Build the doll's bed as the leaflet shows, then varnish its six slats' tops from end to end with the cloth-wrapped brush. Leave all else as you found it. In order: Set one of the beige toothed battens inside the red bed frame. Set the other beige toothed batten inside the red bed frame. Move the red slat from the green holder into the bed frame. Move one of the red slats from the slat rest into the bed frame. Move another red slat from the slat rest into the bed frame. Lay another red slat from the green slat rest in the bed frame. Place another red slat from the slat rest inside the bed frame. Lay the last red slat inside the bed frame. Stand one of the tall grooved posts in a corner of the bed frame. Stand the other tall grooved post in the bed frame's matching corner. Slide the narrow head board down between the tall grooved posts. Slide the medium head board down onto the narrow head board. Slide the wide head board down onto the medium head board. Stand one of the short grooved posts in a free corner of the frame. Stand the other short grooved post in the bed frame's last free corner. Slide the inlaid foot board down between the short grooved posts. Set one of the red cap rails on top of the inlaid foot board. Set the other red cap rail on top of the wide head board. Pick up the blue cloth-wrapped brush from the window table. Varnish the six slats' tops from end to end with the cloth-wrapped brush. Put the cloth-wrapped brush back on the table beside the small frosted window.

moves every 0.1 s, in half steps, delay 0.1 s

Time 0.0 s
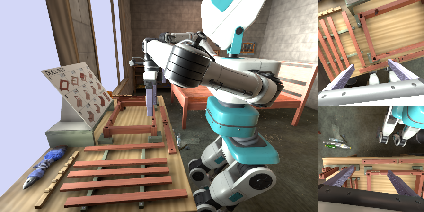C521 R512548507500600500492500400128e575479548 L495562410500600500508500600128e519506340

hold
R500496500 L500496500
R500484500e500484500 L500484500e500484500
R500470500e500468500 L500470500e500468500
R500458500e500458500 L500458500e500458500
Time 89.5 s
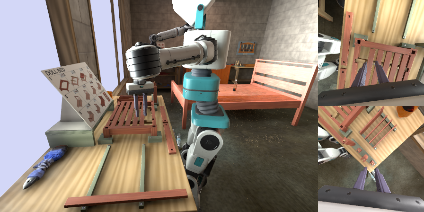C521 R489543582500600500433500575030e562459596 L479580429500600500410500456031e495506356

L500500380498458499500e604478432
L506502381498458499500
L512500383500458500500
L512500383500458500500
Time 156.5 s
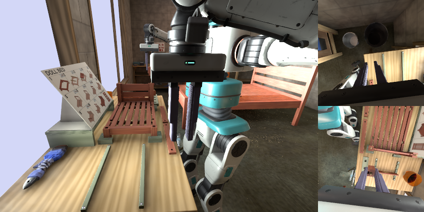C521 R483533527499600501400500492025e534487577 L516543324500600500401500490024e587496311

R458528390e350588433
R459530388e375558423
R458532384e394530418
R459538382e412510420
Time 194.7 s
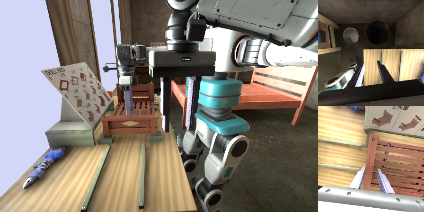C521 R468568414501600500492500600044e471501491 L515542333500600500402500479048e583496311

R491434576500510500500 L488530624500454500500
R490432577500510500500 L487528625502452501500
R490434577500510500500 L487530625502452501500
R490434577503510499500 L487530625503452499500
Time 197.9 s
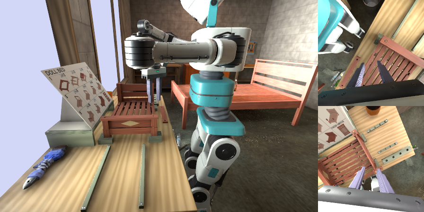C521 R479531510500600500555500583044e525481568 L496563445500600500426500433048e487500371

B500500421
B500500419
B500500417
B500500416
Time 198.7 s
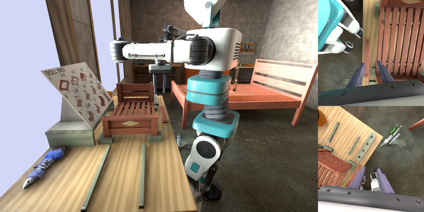C521 R521531552500600500589500546044e589481580 L505563486500600500403500477048e461500425

B500500417
B500500418
B500500420
B500500423
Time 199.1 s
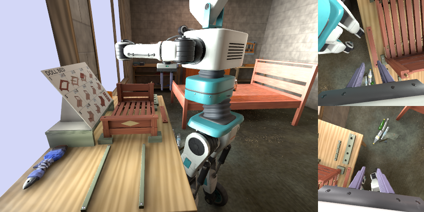C521 R549531564500600500597500522044e621481574 L516563504500600500400500502048e458500457

B500500426
B500500429
B500500432
B500500435
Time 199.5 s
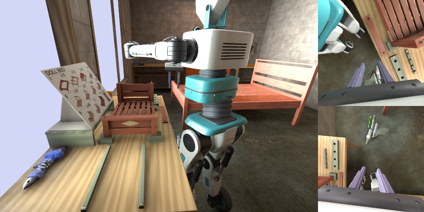C521 R573531568500600500600500502044e649481561 L529563516500600500402500522048e463500484

B500500439
B500500444
B500500449
R498500499 B500500453
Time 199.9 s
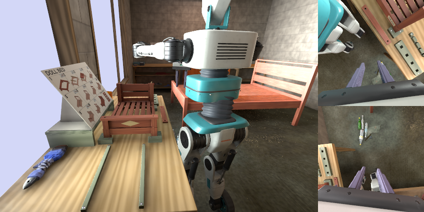C521 R596531567500600500598500483044e669481546 L543563525500600500409500541048e472500506

B500500458
B500500464
B500500470
B500500475
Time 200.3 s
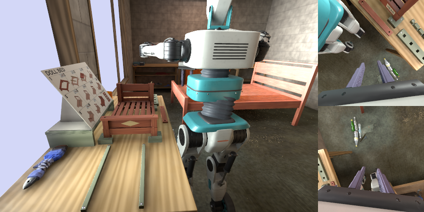C521 R613531563500600500595500468044e680481534 L555563530500600500416500554048e480499519

B500500481
B500500487
R497500501 L498500499 B500500493
B496500498
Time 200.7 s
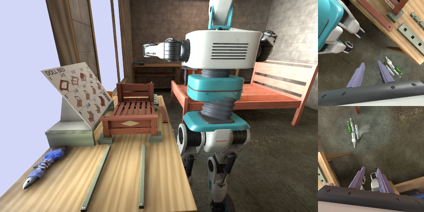C521 R620531561500600500593500462044e685481528 L559563531500600500419500559048e485499525

B485500500
B469500500
B458500500
B457500500
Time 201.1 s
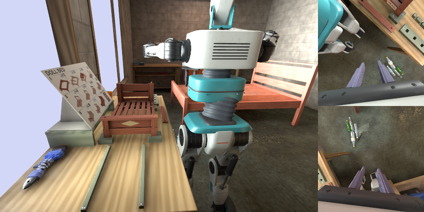C521 R621531555500600500592500462044e686481521 L560563525500600499420501559048e485500519

B467500500
B484500500
B498500505
B503500514
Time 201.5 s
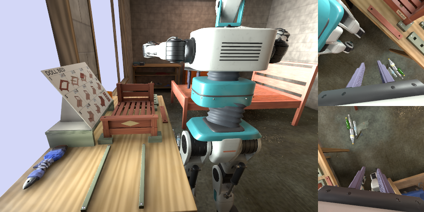C521 R622530540500600501593500462044e687481507 L562563510500600500420500559048e487500505

B502500526
R497498497 B500500538
B499500548
L497500501 B499500557
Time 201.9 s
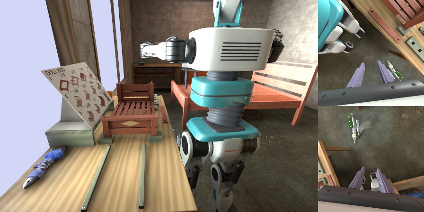C521 R614531544500600500595500469044e681481515 L556563509500600500415500553048e481499498

B500500564
R498500499 L498500499 B500500570
B500500574
B500500576
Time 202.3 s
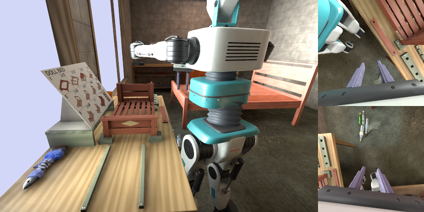C521 R591531547500600500599500488044e663481532 L541563503500600500407500536048e470499477

R500500500 B500500577
B500500575
B500500571
B500500565
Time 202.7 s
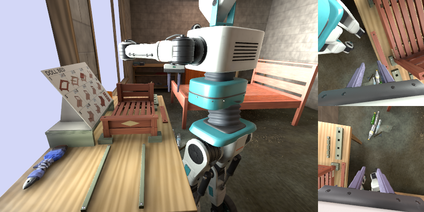C521 R563531546500600500599500511044e636481548 L525563491500600500401500513048e462500450

B500500558
B500500549
R502500501 B500500539
B500500528
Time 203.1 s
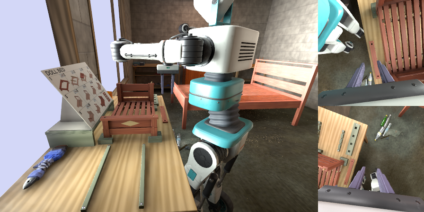C521 R542531541500600500596500529044e614481556 L514563479500600500400500495048e460500428

L502500501 B500500517
R502500501 L501500503
hold
hold
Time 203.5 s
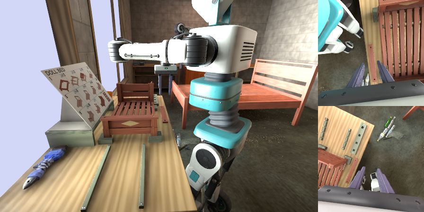C521 R536531538500600500594500534044e607481558 L512563475500600500401500490048e460500421

hold
R500500500
hold
hold
R511492511500504500500 L499502508
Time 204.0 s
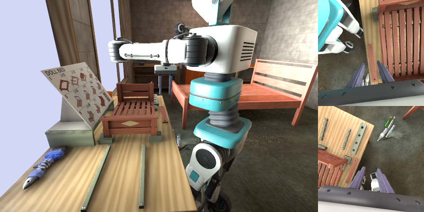C521 R537531538500600500594500534044e607481558 L512563476500600500401500490048e460500421

R523488524500510500500 L499506515
R538500540500518500500 L498524523
R553516552500524500500 L496544528500502500500
R565526565500528500500 L496562533
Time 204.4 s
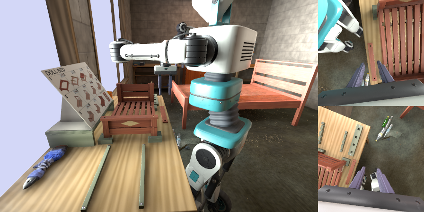C521 R541530543500600500596500527044e613481558 L511565479500600500401500490048e461501423

R571528572500530500500 L495570537
R574528575500532500500 L495570537502502501500
R571528572501532498500 L494566532
R562526562501528498500 L499560521
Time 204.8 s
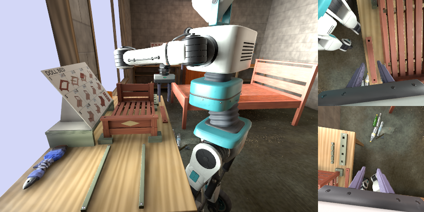C521 R555535556499600500600501508044e630487558 L510578485500600499400500491048e464508428

R551524551501522498500 L498550512
R532524533500514500500 L500538506
R517524517500508500500 L499528502
R506516507 L500514500
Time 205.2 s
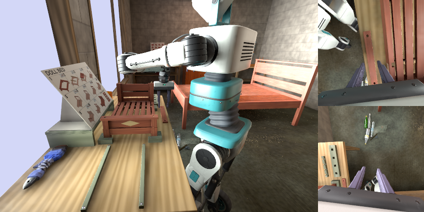C521 R567541569500600500599500488044e640491555 L510590490500600500400500492048e466514429

hold
R500500500 L500500500
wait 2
R500500500
hold
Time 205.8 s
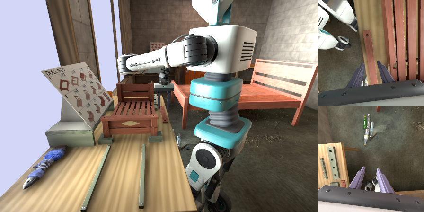C521 R569543570500600500599500486044e641492555 L510593490500600500400500491048e466515429

hold
L498522499497502501500
L497542501
L499548502
L499538502
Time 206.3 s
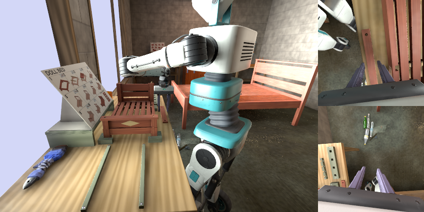C521 R569543570500600500599500486044e641492555 L510599490500600499400500492048e467517430

L500522500
hold
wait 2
L500500500500500500460
L500500500500500500460
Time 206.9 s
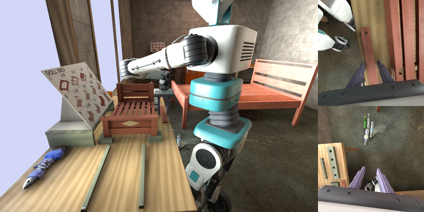C521 R569543570500600500599500486044e641492555 L510603490500600499400500492048e468520430

L500500500500500500460
L500500500500500500466
hold
hold
L500486500
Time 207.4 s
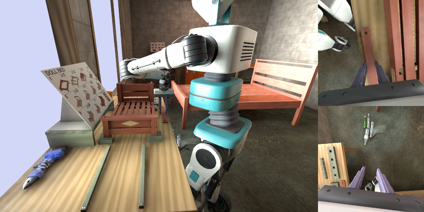C521 R569543570500600500599500486044e641492555 L510603490500600499400499492031e468520430

L500464500
L500442500
L500426500
L500418500
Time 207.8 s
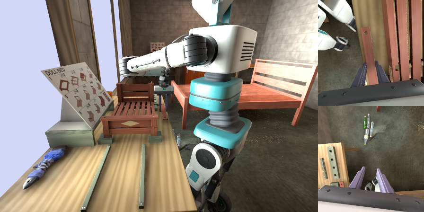C521 R569543570500600500599500486044e641492555 L510596490500600499400499492031e467517430

L499414502
L497412501498498499500
L497410501498496499500
L495408502500494500500
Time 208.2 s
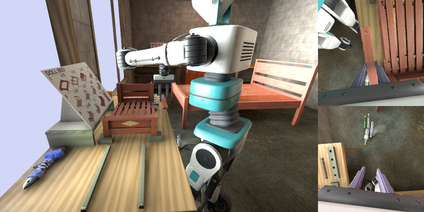C521 R569543570500600500599500486044e641492555 L509577490500600499400500492031e465507430

L492404504500492500500
L485400505500488500500e499442497
L478400509500478500500
L463420514500466500500
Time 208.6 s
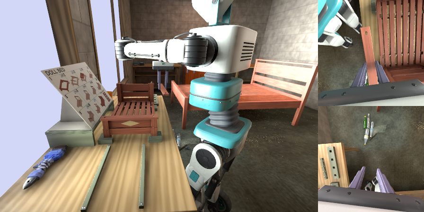C521 R569543570500600500599500486044e641492555 L507556491500600499401500485031e465496430

L448456519498452499500
L436482523500442500500
L431494523499438502500
L431498523501438503500
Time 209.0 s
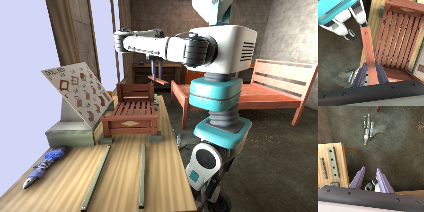C521 R569543570500600500599500486044e641492555 L499544494501600499409500458031e464490429

L433498524501438503500
L431500525501438503500
L431500525500438500500
L431500523502438501500
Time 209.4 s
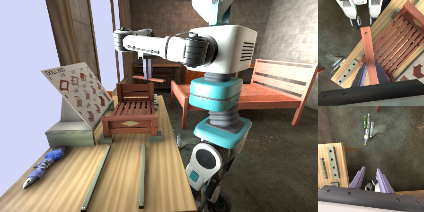C521 R569543570500600500599500486044e641492555 L482544500500600499444499417031e464489429

L434500522501440503500
L438500522501444503500
L445502520499452502500
L458508514499462502500
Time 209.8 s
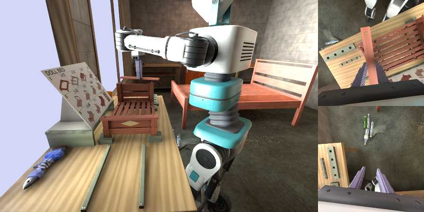C521 R569543570500600500599500486044e641492555 L467544505501600499486499401031e466489431

L473516509502474501500
L485516505502486501500
L493508502
hold
